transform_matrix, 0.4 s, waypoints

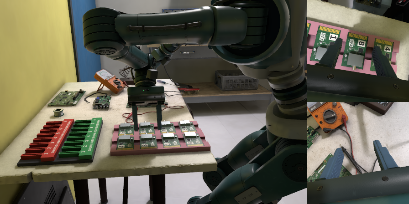R 532 -242 842, 68 -12 -72, -19 -98 -2, 58. L 297 238 784, -32 54 -77, 86 51 0, 58. Base. Camera -43 876 1116, 42 -84 -33, -90 -44 -2
right matrix: 0.706 -0.192 0.682 0.532 -0.152 -0.981 -0.120 -0.242 0.692 -0.019 -0.722 0.842; gripper: 0.058
left matrix: -0.392 0.862 -0.322 0.297 0.668 0.507 0.545 0.238 0.633 -0.001 -0.774 0.784; gripper: 0.058
base: 0.000 0.000 0.000

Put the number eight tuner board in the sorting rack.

right matrix: 0.707 -0.190 0.681 0.532 -0.151 -0.982 -0.117 -0.242 0.690 -0.021 -0.723 0.841
left matrix: -0.353 0.866 -0.356 0.296 0.610 0.501 0.614 0.239 0.709 -0.001 -0.705 0.742
